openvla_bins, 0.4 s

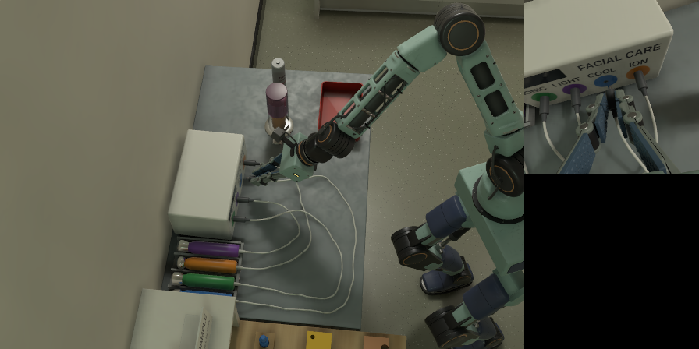R -6 4 1781, -61 29 74, 16 -87 47, 13. Camera 1612, -6 -50 -87

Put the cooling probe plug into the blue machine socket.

123 132 131 128 128 128 0
